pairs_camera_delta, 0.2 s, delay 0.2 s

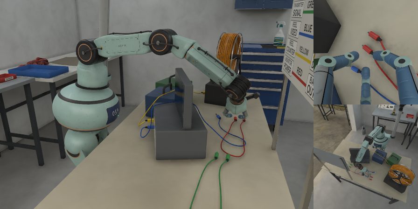R 370 40 1174, 24 42 87, -23 90 -37, 32, tips 0 -23 147, 21 12 147, -21 12 147. Base. Camera 493, 0 -94 -34

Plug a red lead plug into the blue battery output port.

position x=+1 y=+5 z=+4 rotation rx=-0.1 ry=+0.4 rz=-0.1 grip=+1 thumb thumb_x=+0 thumb_y=+0 thumb_z=+0 index index_x=+0 index_y=+1 index_z=+0 middle middle_x=+0 middle_y=-1 middle_z=+0 | base forward=+0 left=+0 turn_left=+0.0
